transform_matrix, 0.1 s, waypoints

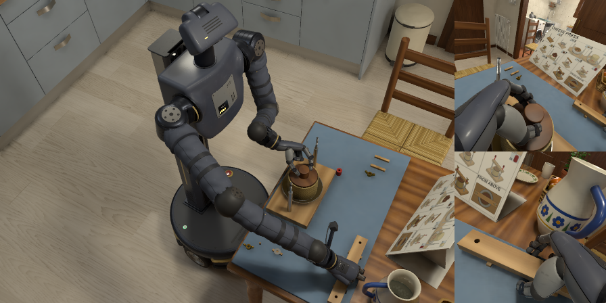R 737 -190 799, -2 31 -95, 100 8 0, 54, tips 15 12 124, 23 81 125, 6 81 125, -10 40 66, -21 39 59. L 443 12 925, 67 -38 -64, -50 -87 -1, 33, tips 15 -23 124, 24 -70 125, 7 -71 125, -10 -43 56, -22 -42 51. Base. Camera 842 -858 2295, -40 46 -79, 81 57 -8
right matrix: -0.074 0.997 -0.025 0.737 0.948 0.078 0.309 -0.190 0.310 -0.001 -0.951 0.799; gripper: 0.054; thumb: 0.015 0.012 0.124; index: 0.023 0.081 0.125; middle: 0.006 0.081 0.125; ring: -0.010 0.040 0.066; little: -0.021 0.039 0.059
left matrix: 0.550 -0.498 0.670 0.443 -0.325 -0.867 -0.377 0.012 0.769 -0.010 -0.639 0.925; gripper: 0.033; thumb: 0.015 -0.023 0.124; index: 0.024 -0.070 0.125; middle: 0.007 -0.071 0.125; ring: -0.010 -0.043 0.056; little: -0.022 -0.042 0.051
base: 0.000 0.000 0.000

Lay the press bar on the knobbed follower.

right matrix: -0.083 0.996 -0.021 0.738 0.947 0.085 0.309 -0.189 0.310 0.005 -0.951 0.800; gripper: 0.030; thumb: 0.015 0.025 0.124; index: 0.023 0.069 0.125; middle: 0.006 0.068 0.125; ring: -0.010 0.041 0.067
left matrix: 0.554 -0.498 0.667 0.442 -0.327 -0.867 -0.376 0.012 0.766 -0.010 -0.643 0.925; gripper: 0.019; thumb: 0.016 -0.026 0.124; index: 0.024 -0.069 0.125; middle: 0.007 -0.070 0.124; ring: -0.011 -0.043 0.055
base: 0.000 0.000 0.001
